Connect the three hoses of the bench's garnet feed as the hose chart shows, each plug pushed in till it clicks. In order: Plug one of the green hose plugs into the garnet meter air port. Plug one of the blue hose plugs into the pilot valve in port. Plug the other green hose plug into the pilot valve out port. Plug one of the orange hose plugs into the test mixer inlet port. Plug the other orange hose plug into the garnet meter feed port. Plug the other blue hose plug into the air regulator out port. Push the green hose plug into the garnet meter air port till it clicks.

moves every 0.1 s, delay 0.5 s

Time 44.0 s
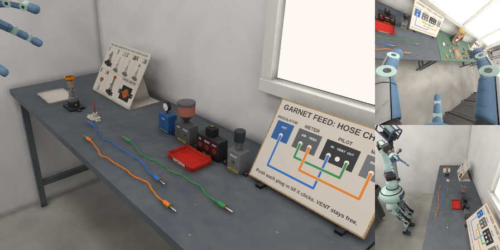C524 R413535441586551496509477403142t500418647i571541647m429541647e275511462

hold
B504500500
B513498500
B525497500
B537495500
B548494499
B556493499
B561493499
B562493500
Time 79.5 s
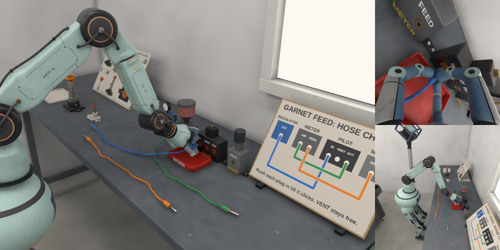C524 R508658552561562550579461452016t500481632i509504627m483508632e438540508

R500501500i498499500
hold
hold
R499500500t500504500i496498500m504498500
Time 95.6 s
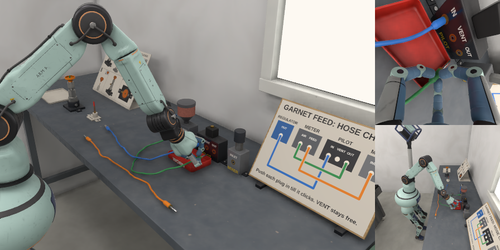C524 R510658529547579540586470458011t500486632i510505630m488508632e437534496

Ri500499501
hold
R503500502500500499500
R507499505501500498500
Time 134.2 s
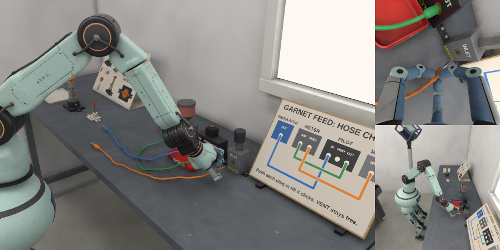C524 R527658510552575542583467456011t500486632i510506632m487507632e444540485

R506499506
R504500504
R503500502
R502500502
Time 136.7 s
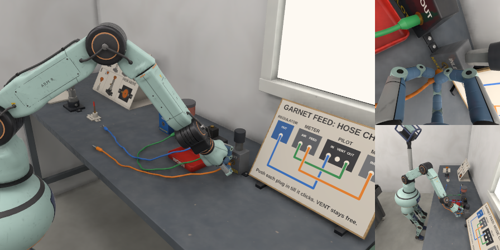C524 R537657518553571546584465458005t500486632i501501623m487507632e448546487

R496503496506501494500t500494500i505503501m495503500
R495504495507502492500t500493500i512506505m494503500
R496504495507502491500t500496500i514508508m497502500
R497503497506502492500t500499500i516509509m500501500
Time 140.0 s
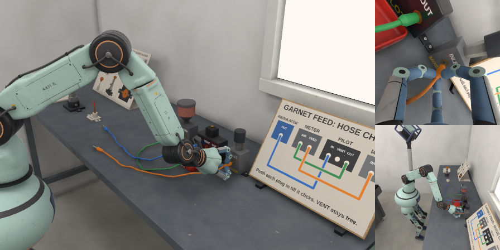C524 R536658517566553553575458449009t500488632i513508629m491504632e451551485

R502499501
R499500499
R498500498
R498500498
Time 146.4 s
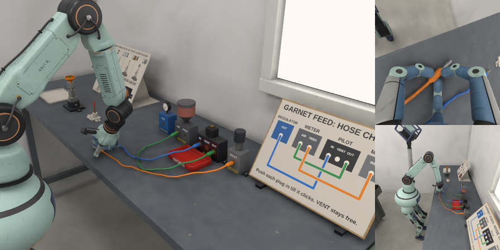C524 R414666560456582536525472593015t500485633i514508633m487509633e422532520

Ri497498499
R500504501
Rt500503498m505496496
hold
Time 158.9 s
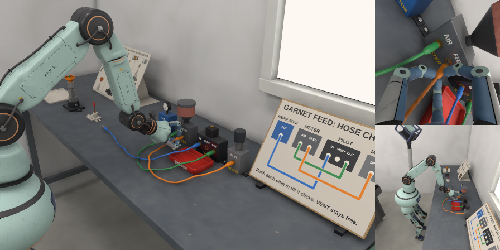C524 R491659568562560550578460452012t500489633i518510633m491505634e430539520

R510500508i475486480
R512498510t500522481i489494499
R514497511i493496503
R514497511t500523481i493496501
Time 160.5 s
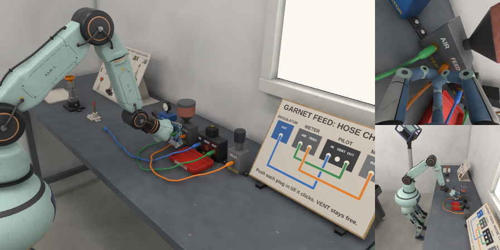C524 R493659570562560550578460452000t500492633i497499619m492505634e430540521

Rt500501493i510505508m507495490
R495492496t500488500i520511513m492504498
R489483492500499500500t500486500i523513514m489506498
R481473492499494501500t500487500i524514513m488506499
R474469495498488502500t500495500i509505504m493503501
R466478505497482502500t500500499i501501500m498501500
R461490515497479503500m501500501
R460497520496477504500i498499499
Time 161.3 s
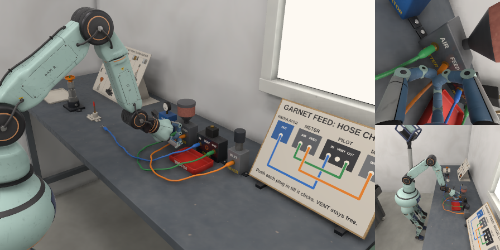C524 R492657569562560550578460452007t500486632i507504626m489507632e428536519

R462499520496476503500
R464500518496476503500
R465500517495476503500
R466500518495476502500
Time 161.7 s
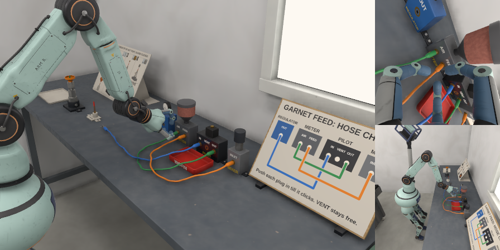C524 R479646570550563560587460470029t500478633i520512633m480511632e420526513

R466501518495476501500
R466501518495476501500
R466500517495477501500
R465500518495477500500
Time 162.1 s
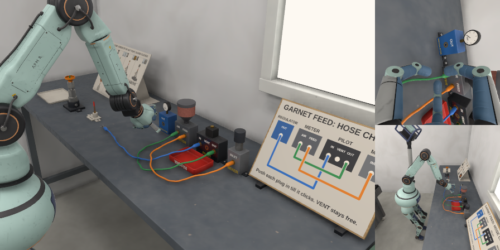C524 R462646578525569568593463503028t500478632i519511633m482511633e417524513

R464501519495476500500
R463503520495476499500
R460505521495477499500
R459508521496479499500
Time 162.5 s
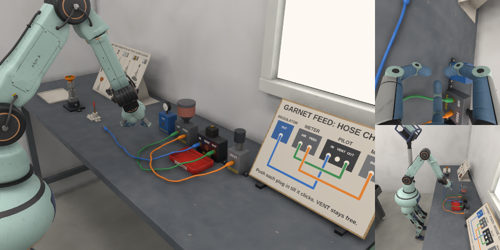C524 R447646586501574567586465537028t500478632i519511633m482511633e415524515

R460512520496481499500
R468518516498488499500
R478521511499494500500
R489517506500498500500
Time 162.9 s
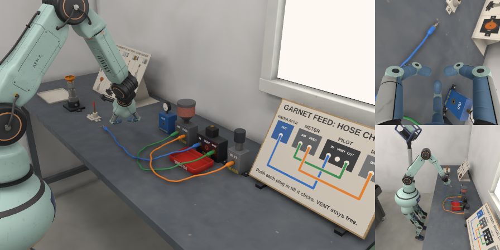C524 R430647594479579558567468567028t500478632i519511633m482511633e412526522

R496511502
R499506500
R499504500
hold
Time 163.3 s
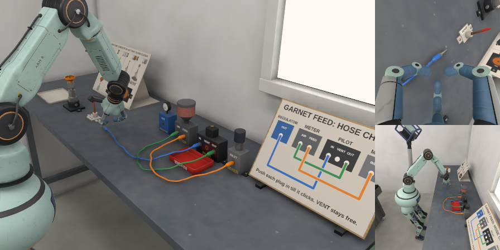C524 R415653602469582548549471582028t500478632i519511633m482511633e409531530

hold
hold
hold
hold
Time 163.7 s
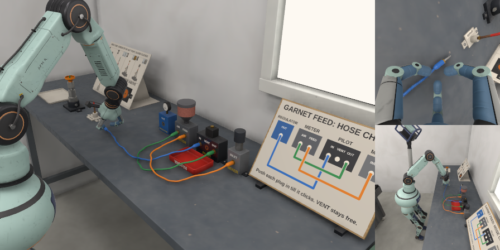C524 R413658603468582548549471582028t500478632i519511633m482511633e410533533

hold
hold
hold
hold
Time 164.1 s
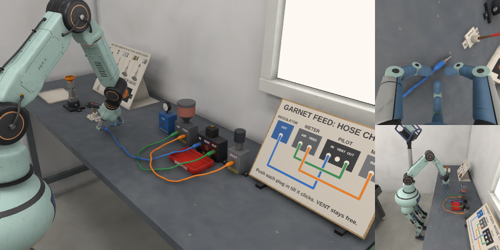C524 R413658603468582548549471582028t500478632i519511633m482511633e410533533

hold
hold
hold
hold
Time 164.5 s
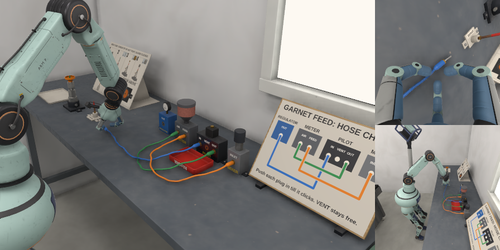C524 R413658603468582548549471582028t500478632i519511633m482511633e410533533

hold
hold
hold
hold
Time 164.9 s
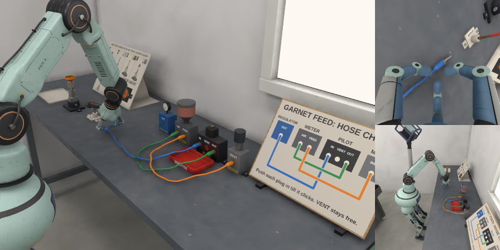C524 R413658603468582548549471582028t500478632i519511633m482511633e410533533

hold
hold
hold
hold
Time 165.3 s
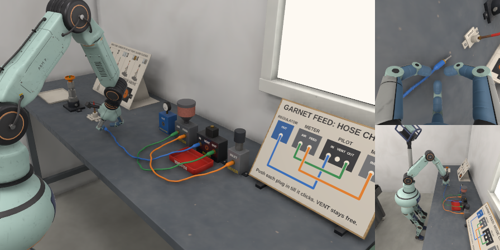C524 R413658603468582548549471582028t500478632i519511633m482511633e410533533

hold
hold
hold
hold
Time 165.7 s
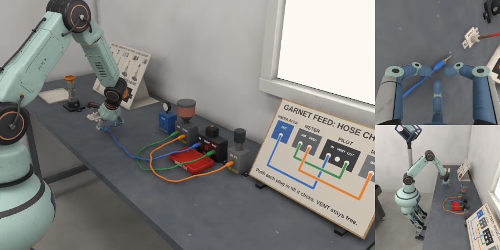C524 R413658603468582548549471582028t500478632i519511633m482511633e410533533

hold
hold
hold
hold
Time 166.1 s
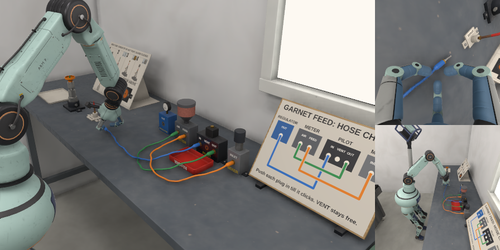C524 R413658603468582548549471582028t500478632i519511633m482511633e410533533

hold
hold
hold
hold
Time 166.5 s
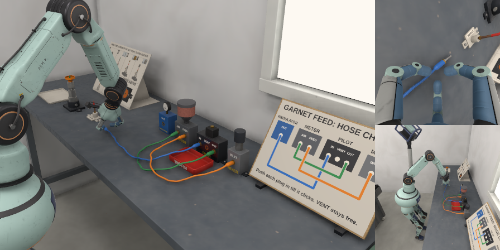C524 R413658603468582548549471582028t500478632i519511633m482511633e410533533

hold
hold
R500502503500502500500
R498505506500504500500
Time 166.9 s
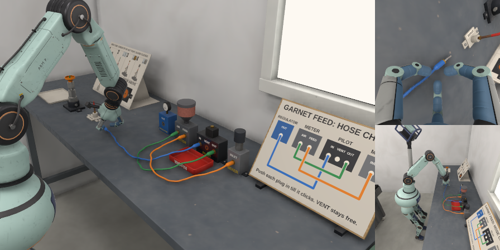C524 R413658603468582548549471582028t500478632i519511633m482511633e410533533

R496506509500505500500
R496507511500505500500
R495508512500504500500
R494508512
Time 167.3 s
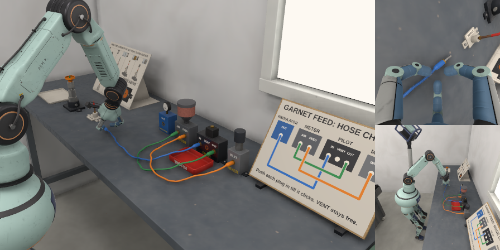C524 R413658603468582548549471582028t500478632i519511633m482511633e410533533

R496509508500501500500
R498511504
R500510502
R500508501
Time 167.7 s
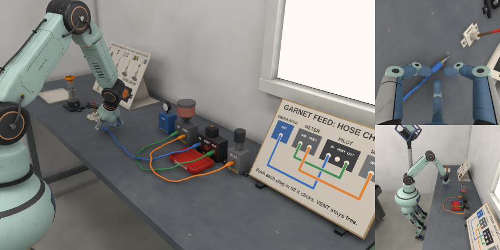C524 R411661607472582550555471579028t500478632i519511633m482511633e409536536

R500504500
hold
Rt500503501i496497500m504497500
R500504501
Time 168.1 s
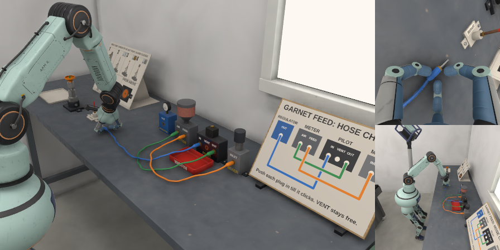C524 R410665610472582550556471578028t500478632i519511633m482511633e409539539

Rt500503501i496497500m504496500
Rt500503501i495498500m504496500
R501503502t500503501i495498500m504497500
Rt500501501i495498500m502498500
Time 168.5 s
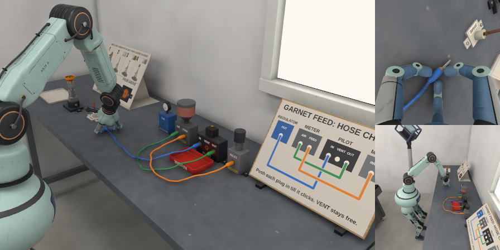C524 R410666610472582550556472578026t500480631i519511633m482511633e409540540

Rt500500499i498498498m502498497
Rt500502498i496498497m504497496
hold
hold
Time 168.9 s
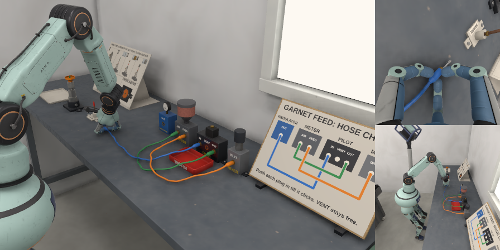C524 R410666610472582549556472578016t500484632i514508633m487508633e409540540

R500503501t500502499i498499500
R500504501
hold
hold
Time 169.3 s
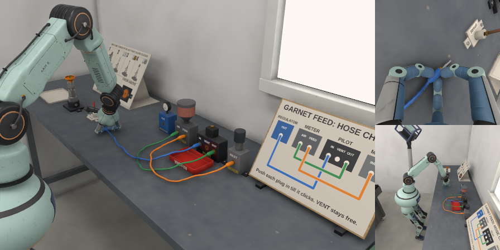C524 R410666610472582550556472578013t500484632i512507631m488507632e409540540

R501501501
R501497501
R500492501
R500487500t500504498i499499500m504495497
R500484499
R500483500
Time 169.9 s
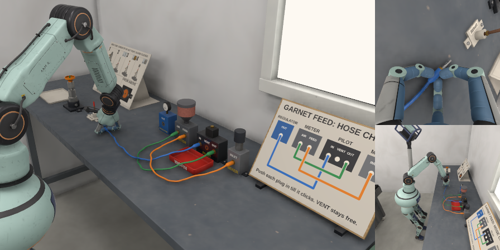C524 R410667610472582550556472578012t500484632i511506631m489508632e409540540

R500487500
R500494500m504494497
hold
hold
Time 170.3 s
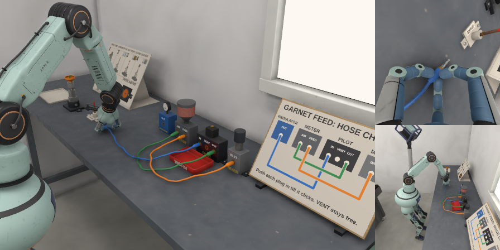C524 R410663610472582550556471578012t500484632i511506631m489508632e408536537

hold
R502495499503503502500t500506496i498498499m506493494
R505489498506505504500i497498499
R509482496510508506500t500507496m506492494
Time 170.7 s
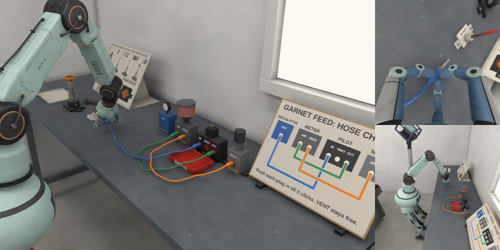C524 R410658610472582550556471578012t500484632i511506631m489507633e407534536

R512478495514512507500i498499500
R515476494516515507500
R517476493516517506500t500507495m507491493
R520478492515518504500t500508495i497498499m508490492
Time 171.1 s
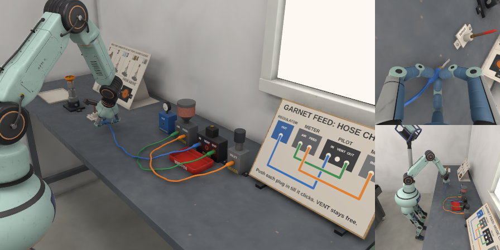C524 R410657610472580553559470575011t500484632i510505631m489507633e407533534

R523480491514520502500t500509494i496498498m509490491
R525485491511522501500
R526489490509523500500i497498498m509489490
R527493489506523500500
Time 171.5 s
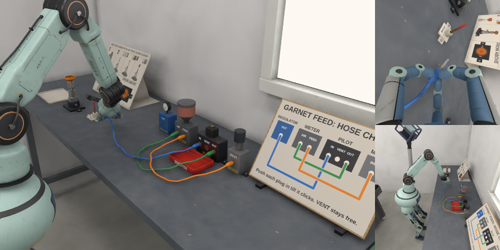C524 R416647608477564573574463556010t500484632i509505631m489507633e410529527

R528497489503524500500
R529500489500525500500i499499500
R529503489498525500500
R528506489496524501500
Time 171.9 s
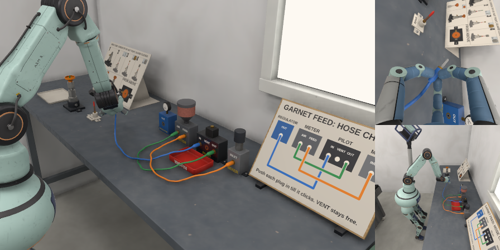C524 R427638605500549587588458523010t500484632i509504631m489507633e410526524

R526509489493523503500
R523514490490522506500t500509493i500500501m509488490
R520518492489520508500
R516522494488517510500
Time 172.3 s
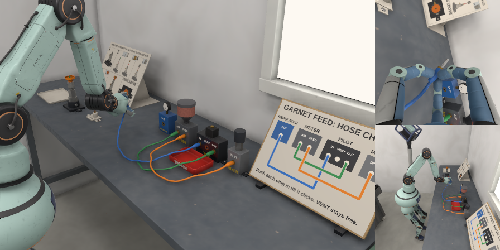C524 R440637600531546583590457489010t500484632i508504630m489507633e407525525

R514524495488514512500
R511525497490511511500
R510524499492508508500
R507518500495504505500
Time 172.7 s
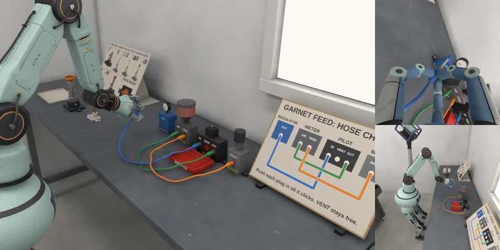C524 R452642594553557563585460465010t500484632i508504630m489507633e405526527

R504511501498502503500
R502506500t500507495i501501501m507491493
R501503500
hold
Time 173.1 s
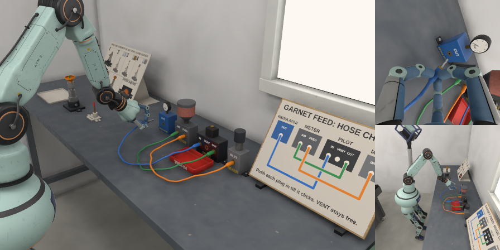C524 R458653591553573543583466455010t500484632i509504631m489507633e407530531

Ri501500501
hold
hold
R503500504501501498500
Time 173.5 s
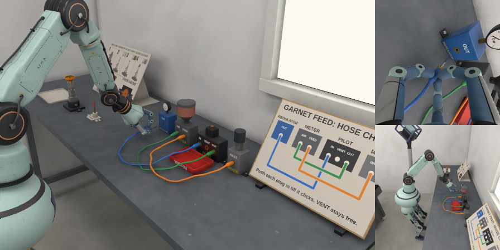C524 R460658591552576539583468453010t500484632i509505631m489507633e409532532

R507500507503501497500
R509500508503500496500
R509500508503501496500
R509500508503501497500
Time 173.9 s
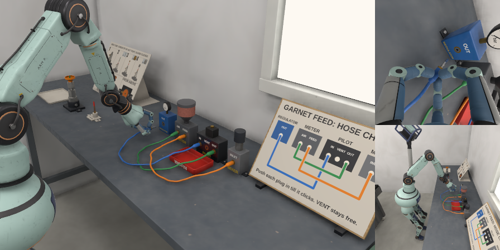C524 R460658591552576539583468454011t500484632i510505631m489507633e409532532

R509500508
R507500505
R504500503500500499500
R502500502
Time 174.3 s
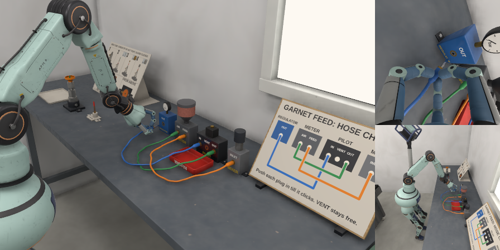C524 R463658595556572541580465451011t500484632i510505631m489507633e410535534

R502500502
R502500502
R502500502
hold
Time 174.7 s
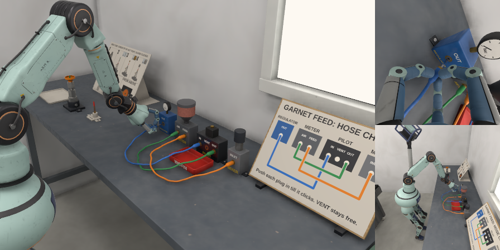C524 R466658597557570542579465450011t500484632i510505631m489507633e411537535

hold
hold
R501499501500500501500t500511492i495497497m512488488
R502499502t500516488i488493491m518485481
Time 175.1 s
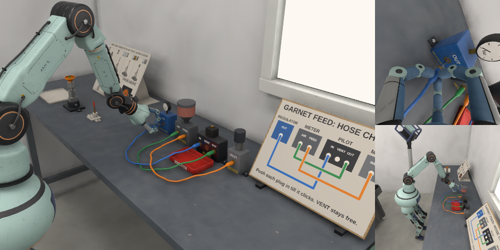C524 R467658598558570542579465450011t500484632i510505631m489507633e411537536

R503499503499500501500t500517487i487492490m519484479
R504500503i489494493
R505500503i494496498m518484480
R506499504t499518485m520483477
R507499506t499519483i495497500m521483475
